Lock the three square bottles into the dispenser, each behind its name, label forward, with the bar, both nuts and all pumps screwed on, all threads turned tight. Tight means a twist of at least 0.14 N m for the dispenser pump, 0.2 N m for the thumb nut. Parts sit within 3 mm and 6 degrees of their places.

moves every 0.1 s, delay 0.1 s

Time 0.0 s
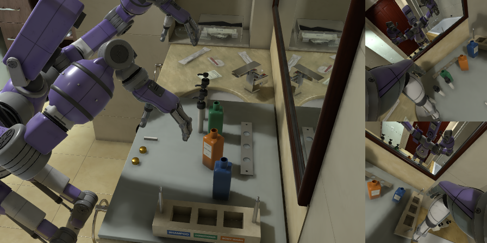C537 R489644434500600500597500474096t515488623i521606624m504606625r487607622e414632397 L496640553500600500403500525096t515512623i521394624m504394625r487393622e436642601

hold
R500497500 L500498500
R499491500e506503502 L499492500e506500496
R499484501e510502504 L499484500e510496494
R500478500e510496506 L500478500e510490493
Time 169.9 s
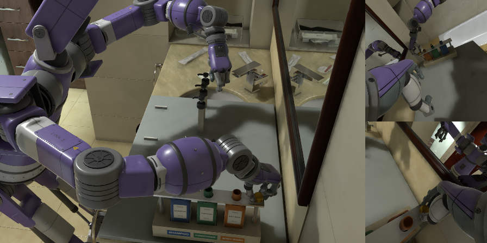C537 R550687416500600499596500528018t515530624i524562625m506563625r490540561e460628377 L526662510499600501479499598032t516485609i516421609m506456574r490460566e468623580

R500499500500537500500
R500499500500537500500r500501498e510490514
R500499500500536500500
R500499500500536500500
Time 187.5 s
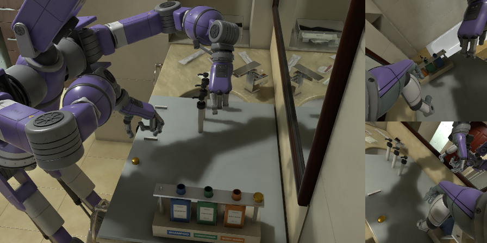C537 R468676472500600500595500531055t515512624i523582625m506582625r490540566e440616390 L524661480500600501508499600032t516485609i516421609m506456574r490460566e488623563

R485508527501481500500
R486511525501482501500
R487517523500486501500
R488525521500490500500e513516517
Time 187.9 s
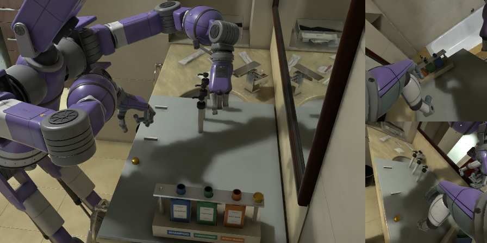C537 R461680483500600500583500555055t515512624i523582625m506582625r490540566e445620396 L524662480500600501508499600032t516485609i516421609m506456574r490460566e488623563

R491537516e513526515
R494547510501498500500e509537512
R497553504e505543507
R499549501e500539504
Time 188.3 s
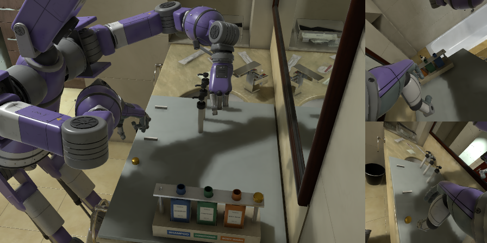C537 R458697489500600500579500561056t515512624i523582625m506582625r490540566e449634401 L524661480500600501508499600032t516485609i516421609m506456574r490460566e488623563

R499539500e499530502
R500523500
R500512500
R501505500
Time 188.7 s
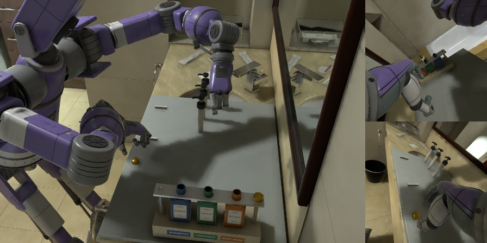C537 R458711490500600500579500561056t515512624i523582625m506582625r490540566e449643401 L524662480500600501508499600032t516485609i516421609m506456574r490460566e488623563

hold
hold
hold
R500507499t500506500i500495500m500495500
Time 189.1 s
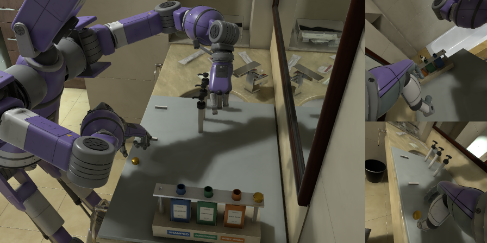C537 R458712490500600500579500561056t515512624i523582625m506582625r490540566e449643401 L524662480500600501508499600032t516485609i516421609m506456574r490460566e488623563

R500514499
R499520500i500495500
R500523500t500504500i500495500m500495500e495522501
R500520500t500504500e493523499
